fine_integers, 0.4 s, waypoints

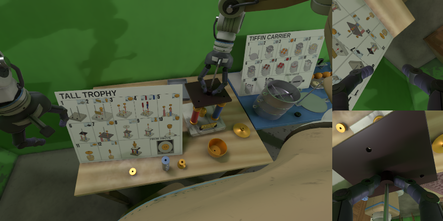R 361 -380 199, -26 26 -93, -70 -72 -1, 16, tips 0 -17 145, 0 15 146. L 395 139 270, 19 10 -98, -50 87 -1, 45, tips 0 31 146, 0 -30 146. Base. Camera 86 -37 625, 52 -28 -81, -48 -88 0
36150,-38005,19883,-27346,11108,5103,1576,0,-1714,14528,0,1522,14590,39458,13918,27025,-7619,28337,725,4500,0,3128,14639,0,-3032,14650,0,0,0

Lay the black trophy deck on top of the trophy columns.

36124,-38024,19514,-27338,11114,5090,72,0,-112,13829,0,-782,13490,39459,13913,27023,-7619,28334,726,4531,0,3129,14643,0,-3063,14655,-2,-1,-3
